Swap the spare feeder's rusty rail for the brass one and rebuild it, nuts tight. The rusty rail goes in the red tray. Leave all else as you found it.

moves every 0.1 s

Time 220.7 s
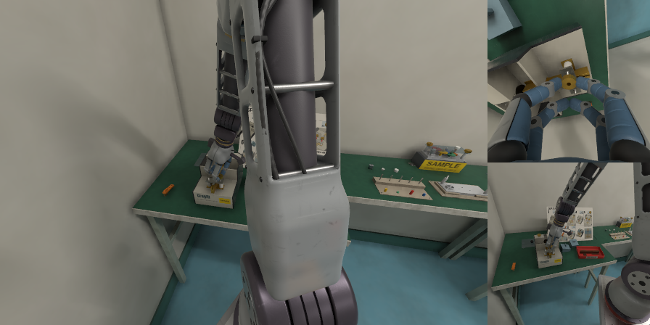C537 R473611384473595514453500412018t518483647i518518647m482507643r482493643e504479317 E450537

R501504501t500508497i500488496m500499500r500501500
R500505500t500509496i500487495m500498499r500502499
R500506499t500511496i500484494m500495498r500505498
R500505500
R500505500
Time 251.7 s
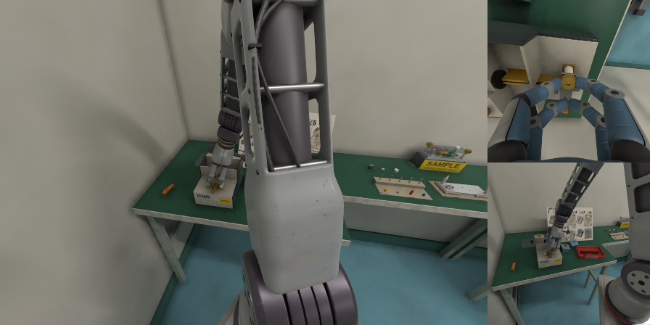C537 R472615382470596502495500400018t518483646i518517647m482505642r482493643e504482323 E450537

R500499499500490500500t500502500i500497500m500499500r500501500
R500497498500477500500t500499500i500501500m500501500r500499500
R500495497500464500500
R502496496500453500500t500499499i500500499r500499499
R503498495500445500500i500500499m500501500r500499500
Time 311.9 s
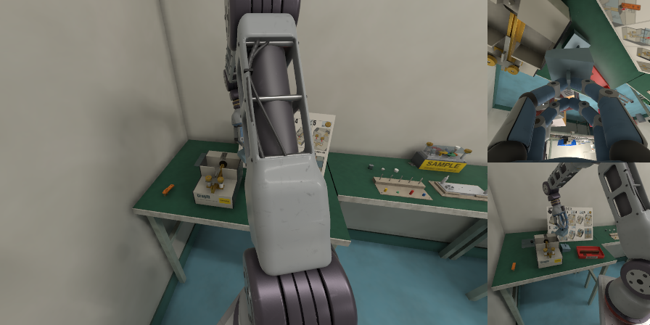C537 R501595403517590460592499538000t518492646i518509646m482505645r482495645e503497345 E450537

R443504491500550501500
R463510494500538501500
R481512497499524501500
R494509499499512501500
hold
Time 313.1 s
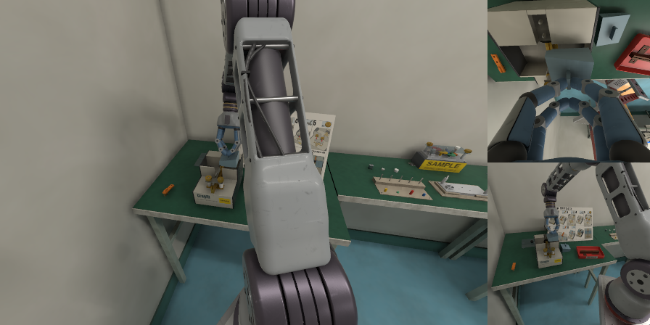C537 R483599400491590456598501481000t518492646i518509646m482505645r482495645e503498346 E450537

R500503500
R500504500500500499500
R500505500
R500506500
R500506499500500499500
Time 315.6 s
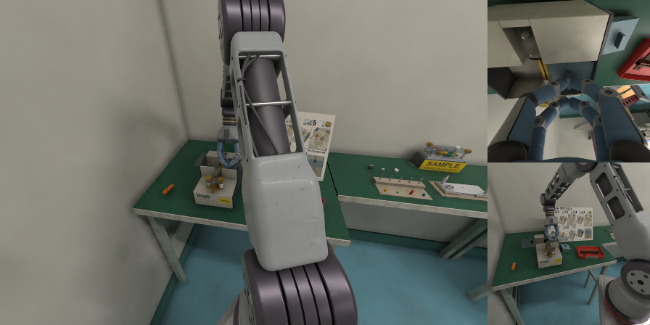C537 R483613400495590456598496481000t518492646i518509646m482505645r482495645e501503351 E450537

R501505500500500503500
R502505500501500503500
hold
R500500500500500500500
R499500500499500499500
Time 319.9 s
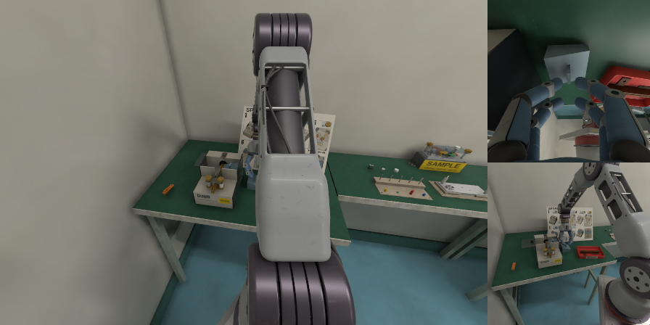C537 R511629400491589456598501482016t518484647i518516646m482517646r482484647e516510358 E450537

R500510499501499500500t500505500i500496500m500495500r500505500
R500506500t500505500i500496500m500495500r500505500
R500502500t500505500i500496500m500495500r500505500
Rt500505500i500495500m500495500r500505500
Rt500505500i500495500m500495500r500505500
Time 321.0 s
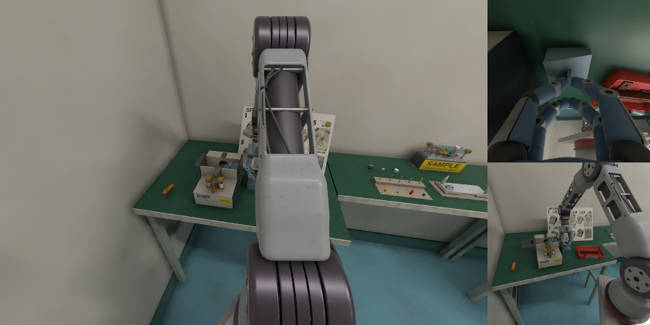C537 R511632400492590456598501482000t518493646i518510647m482506646r482495646e516511359 E450537

Rt500517491i500474486r500523487
Rm500478488
R500498500i500475487
R500491500
R500481500
R499465501
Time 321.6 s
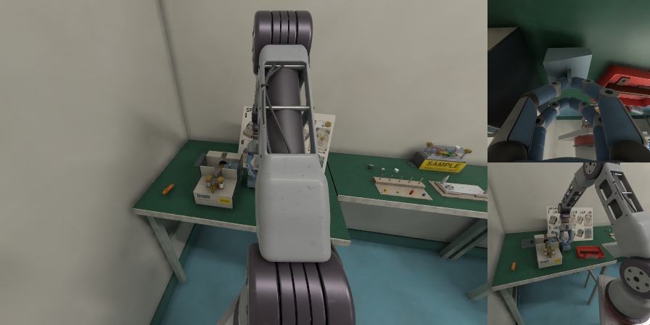C537 R511626400492590456598501482000t518494646i518510646m482505645r482495646e516509357 E450537

R496450501
R491439501
R486435501
R476437501
R465444502
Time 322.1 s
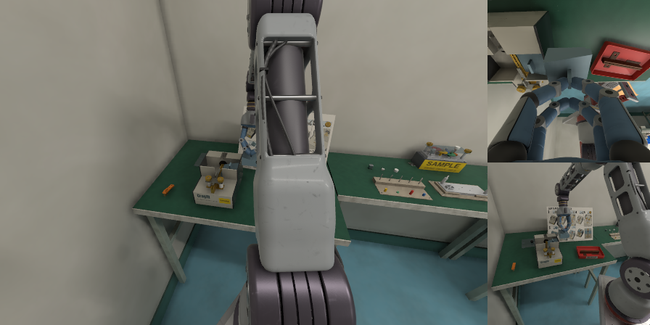C537 R505598401492590457598501482000t518494646i518510646m482505645r482495646e513496345 E450537

R451461503
R441480504
R435502504
R436516504500501500500
R446524503
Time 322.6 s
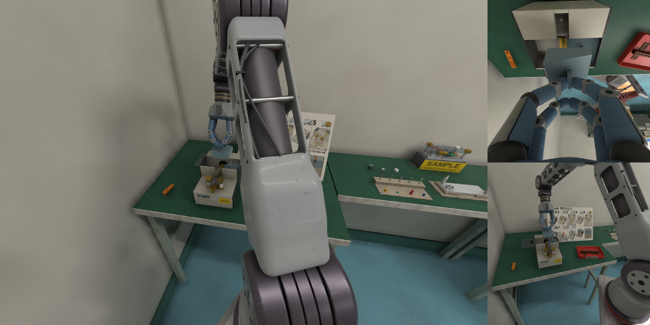C537 R476591403492590457598500482000t518494646i518510646m482505645r482495646e500497345 E450537

R457525502
R474520502
R487512501
R497505501
R499502500
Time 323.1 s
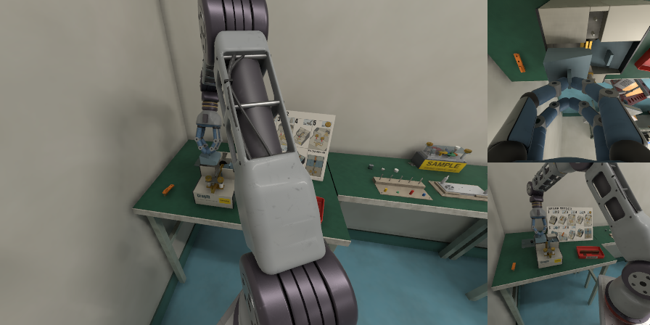C537 R463599403492590457598500482000t518494646i518510646m482505645r482495646e493502349 E450537

hold
hold
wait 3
R501500500500499500500
R501501500
R501503500500498500500t500516492i501474486
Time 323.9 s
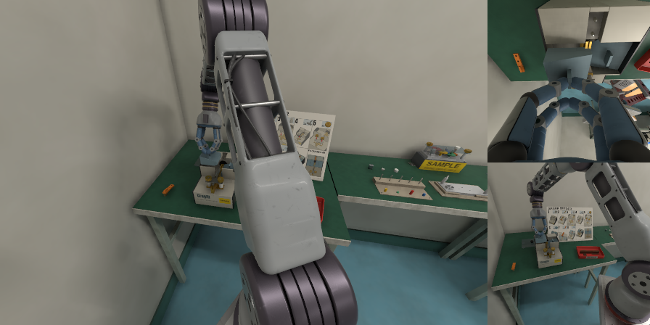C537 R464599403492590457598501483000t518494646i518510646m482505645r482495646e493503349 E450537

R501505500500499500500
R500505500
R500505500500500501500
R500505499501500502500
R500505499501500503500
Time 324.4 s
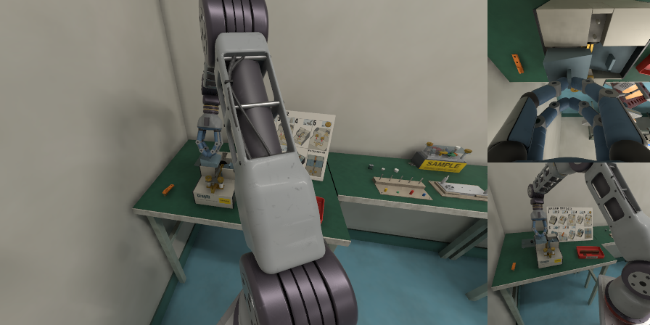C537 R464602403491590457599502483000t518493646i518509646m482505645r482495646e493503349 E450537

R500505499
R499506500i501475486
R499506500i501475486
R499506500i501475486
R500506500i501475486
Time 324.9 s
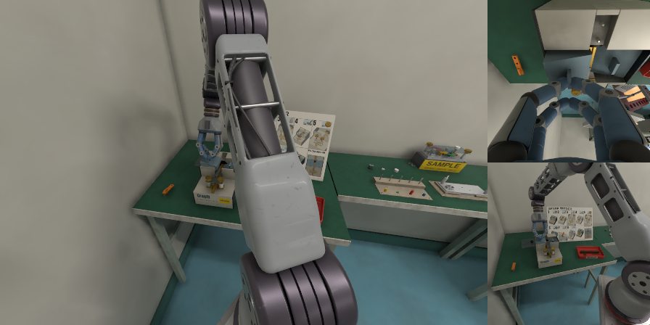C537 R463605403490590457599504484000t518493646i518509646m482505645r482495646e493504350 E450537

R500505500i501475486
R500505500i501475486
R499506500i501475486
R499506500i501475486
R500506500i501475486
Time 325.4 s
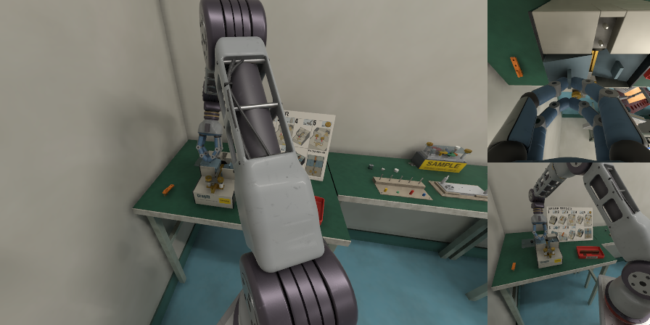C537 R463608403490590457599504484000t519493646i518509646m482505645r482495646e493505351 E450537

R501506500i501475486
R500506500i502475486
R500506500i502475486
R500506500i502475486
R500506500i502475486
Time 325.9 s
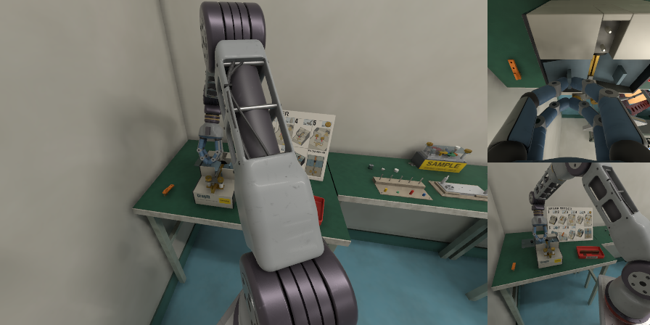C537 R463611403490590457599504484000t519493646i518509646m482505645r482495646e493506352 E450537

R500505500i502475486
R500505500i502475486
R499506500500500498500i502475486
R498506500499500497500i502475486
Ri502475486
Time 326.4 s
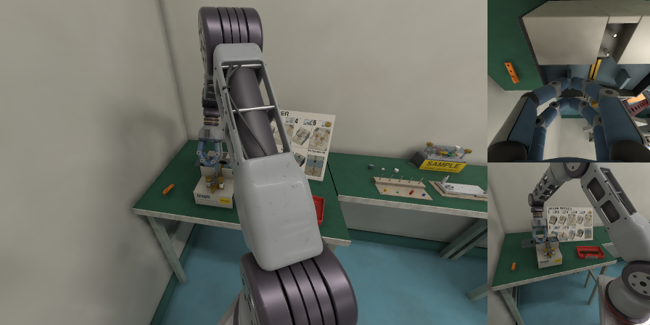C537 R463614403492590457599501484000t518494646i518509646m482505645r482495646e491508353 E450537

R500500500500500500500i502475487
Ri502475487
Ri502475487
Ri502475486
Ri502475486
Ri502475486
Ri502475486
Ri502475486
Ri502475486
Ri502475486
Ri502475486
Ri502475486
Ri502475487
Rt500514493i502479490m500482491r500518490
Rt500505498i501492497m500493497r500507497
Rt500499500i500501500m500500499r500499500
Rm500501500
Rt500499500
R500500500501500500500i500500499m500501500r500500499
Rt500498500i500502500m500502500r500498500
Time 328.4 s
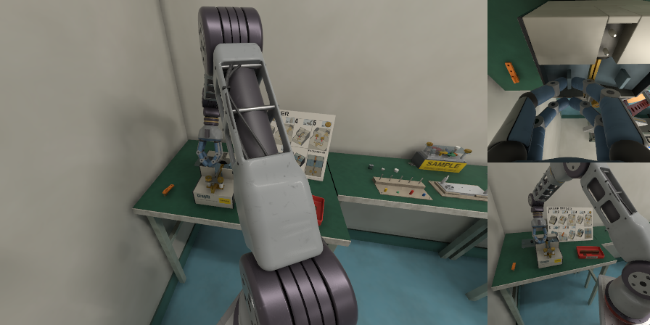C537 R463614403491590457599501484004t518491647i518511647m482508646r482493646e491508353 E450537

R500499500t500493499i500507500m500506500r500493500
R500498500t500490499i500510500m500510500r500489500
R500492500t500489500i500511500m500512501r500487501
R500486500t500491500i500509500m500511500r500488500
R496478498i500505500m500508500r500492500
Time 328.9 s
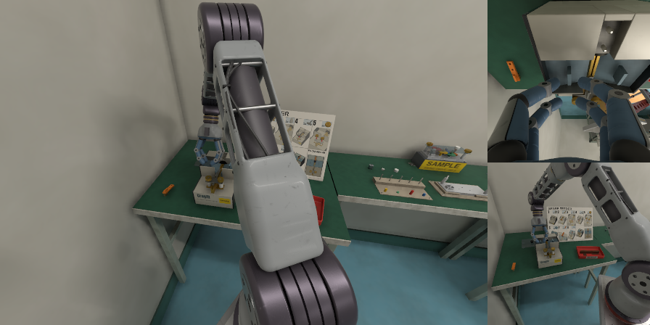C537 R463611403491590458599502484029t518478646i518523646m482520646r482480646e492506352 E450537

R489475496t500497500i500501500r500496500
R471481490
R452494485
R440508480
R437519479499501500500
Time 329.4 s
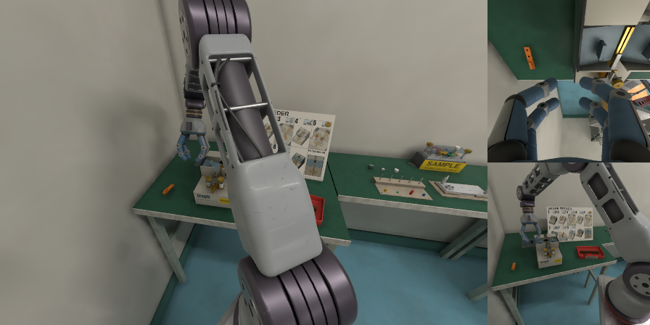C537 R446605397492590458599501484033t518475646i518524646m482525646r482476646e484504347 E450537

R437529480
R441537481
R450543484
R460546487
R475540492500501500500
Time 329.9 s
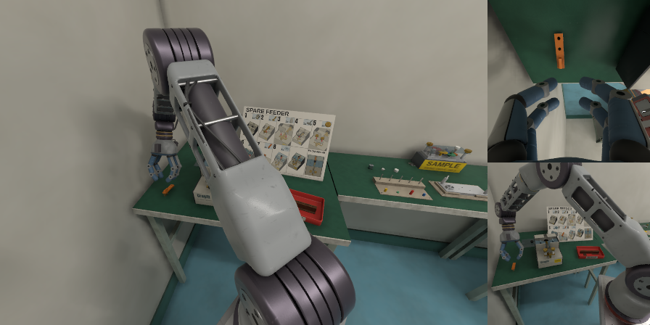C537 R418624389492590457599501483033t518475646i518524646m482525646r482476646e467516349 E450537

R489528496
R497514499
hold
R500501500
hold
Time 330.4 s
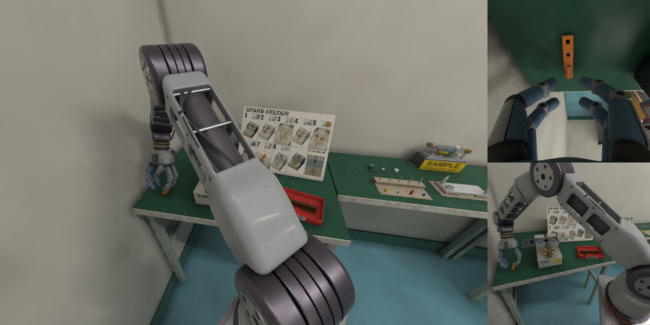C537 R415631387491590457598501482033t518475646i518524646m482525646r482476646e464521351 E450537

hold
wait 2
R500505500t500503500i500498500m500498500r500502500
R500510500t500503499i500495499m500496499r500505499
R500515500t500510497i500484495m500485496r500515495
R500515500t500500501i500499500m500499500r500500501
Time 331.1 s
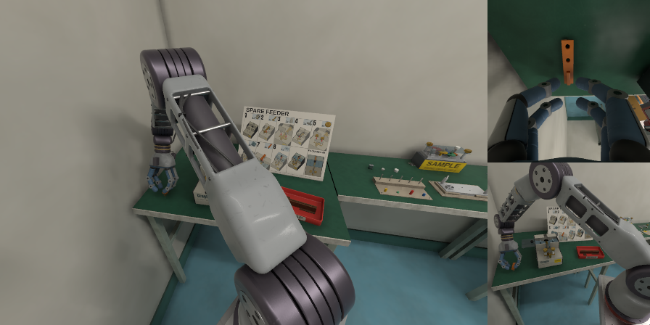C537 R415636388491590457598501482017t518482645i518515644m482516644r482485644e463523352 E450537

R500513500t500504500i500495499m500495499r500505499
R500510500t500496502i500507503m500506503r500493503
R500506500
Rr500495501
Rm500502500
Ri500501500
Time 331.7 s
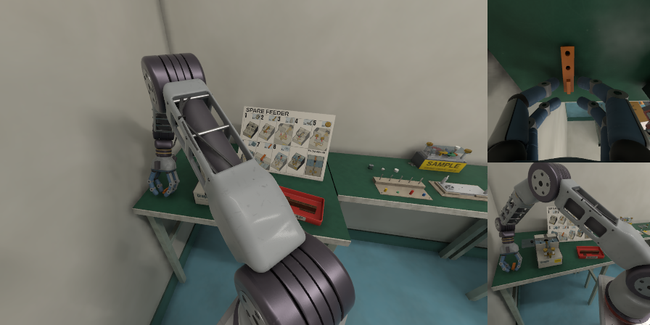C537 R415639388491590457598501482027t518478647i518521647m482522647r482478646e462525353 E450537

Rt500502500i500498500m500497500r500502500
Rt500506500i500494500m500493500r500505500
Rm500490500r500509500
Rt500506500i500494500m500494500r500505500
Rt500506500i500494500m500495500r500505500
Rt500502499i500497499m500497499r500502499
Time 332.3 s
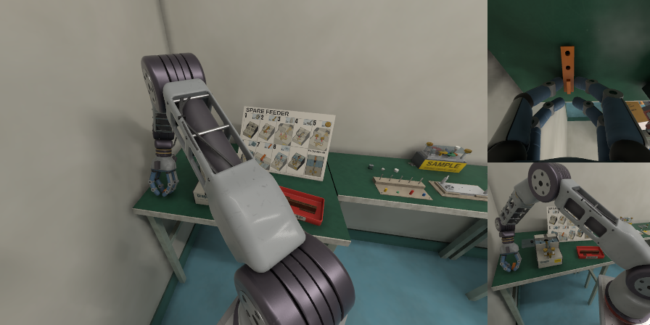C537 R415639388491590457598501482013t518486647i518515647m482513647r482486646e462525353 E450537

Rt500505497i500491496m500492496r500508497
Rt500509495i500485493m500487494r500513495
Rt500512495i500484493m500486494r500514494
Rm500491496r500509496
Rm500491496r500509496
Ri500484493
hold
R500499500
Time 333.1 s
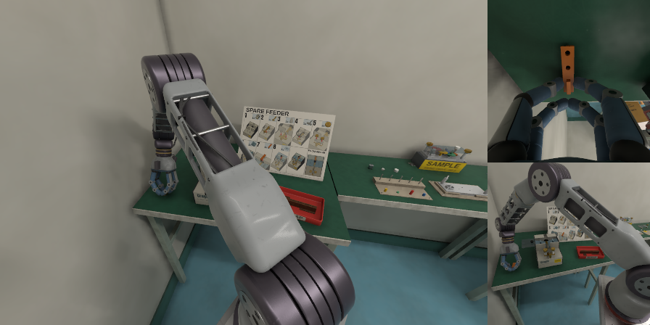C537 R415639388491590457598501482011t518487646i518513646m482505643r482493644e462525353 E450537

R500492500
R501482500
R506465502501500500500
R513453504502500499500
R526446507503500499500
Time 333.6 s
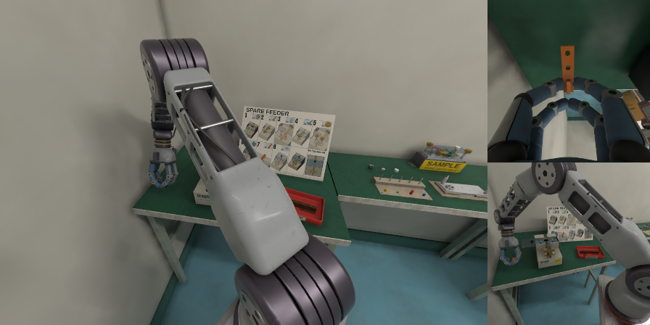C537 R417626388492591458598501482011t518487646i518513646m482505643r482493644e466517349 E450537

R538449511504500499500
R549455515505500499500
R555464517506500499500
R560475519506500499500
R563482520506500498500
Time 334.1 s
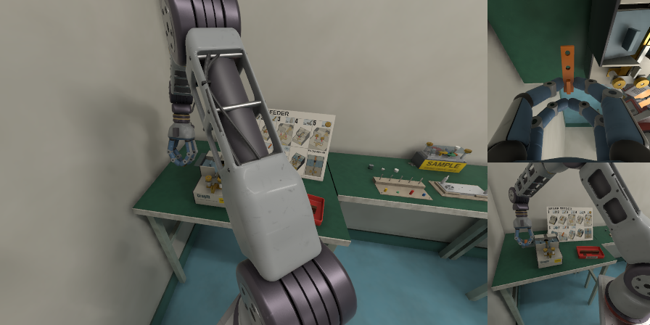C537 R442606396492594467598502482011t518487646i518513646m482505643r482493644e483500343 E450537

R565491520507500498500
R564497519507500498500
R556508517507500498500
R543516513506499498500
R525519507504499499500
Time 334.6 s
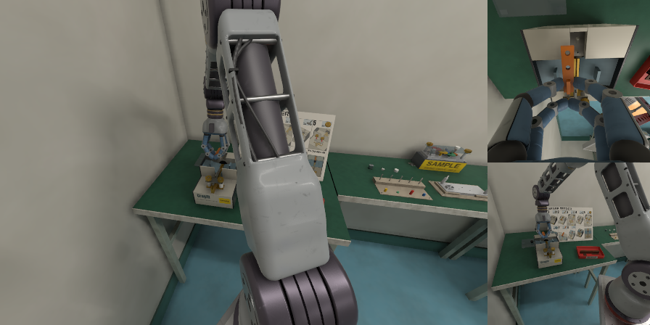C537 R472606405495597478598501482011t518487646i518513646m482505643r482493644e496495342 E450537

R510517503503500499500
R502511501
hold
hold
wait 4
R500501500
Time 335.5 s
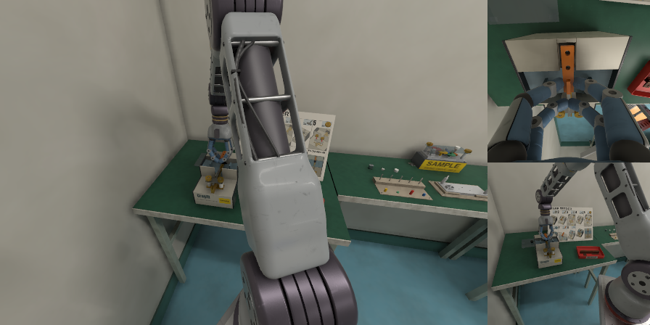C537 R474611406496598481598501482011t518487646i518513646m482505643r482493644e497496343 E450537

R499501500501499500500
R499502500
R499503500
R500506500
R500506500
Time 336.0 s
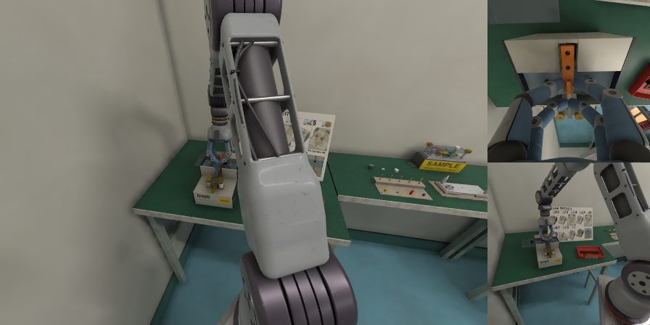C537 R474613406496598482599501483011t518487646i518513646m482505643r482493644e497496343 E450537

R500505500
R500504500
R500505500
R500505500
R500505500
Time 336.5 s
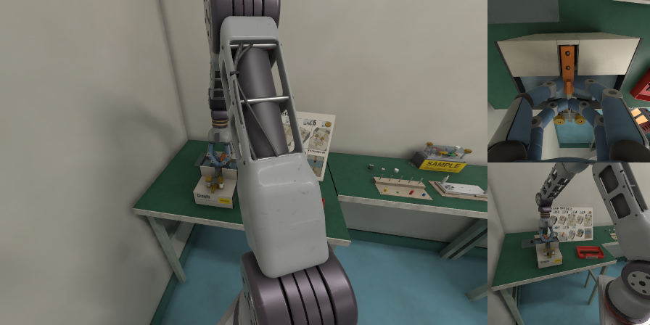C537 R474615406496598482598501483011t518487646i518513646m482505643r482493644e496497344 E450537

R500505500
R500504500
R500502500
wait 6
Rt500505498i500492497m500496498r500505498
Rt500501500i500499500m500499500r500501500
Rt500499500i500501500m500501500r500499500
hold
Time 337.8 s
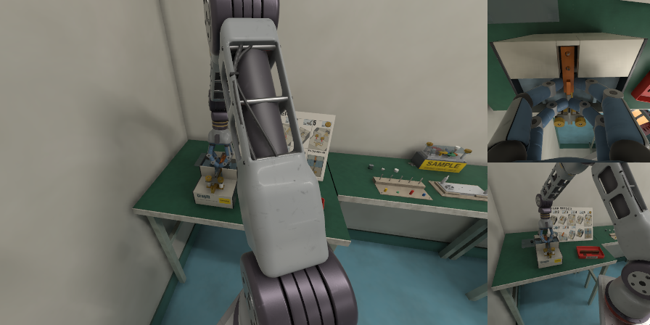C537 R474617406496598482598501483014t518485646i518515646m482506644r482492644e496498345 E450537

R500500500t500499500i500501500m500501500r500499500
R500498500501500499500t500499500m500501500r500499500
R500492500t500495500i500505500m500505500r500495500
R500485500500500500500t500491500i500508500m500513501r500488501
R500478501500498500500t500489500i500511500m500518502r500485502
R499475503500494500500t500491500i500509500m500516502r500486502
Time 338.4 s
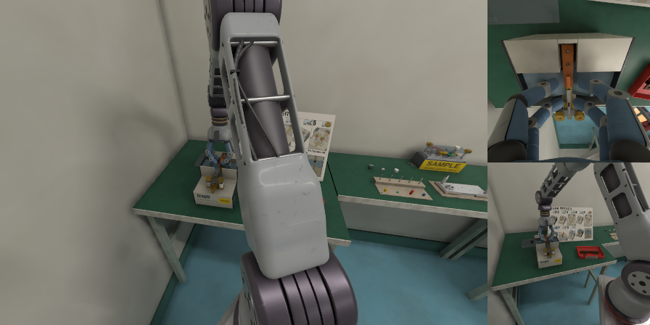C537 R474611406497598482599500484031t518476646i518523646m482517645r482481645e497496342 E450537

R496478509501481500500t500496500r500491501
R493482515502466500500m500506501r500495501
R490486522502453501500
R489490527502447501500
R488495531503444501500r500499500
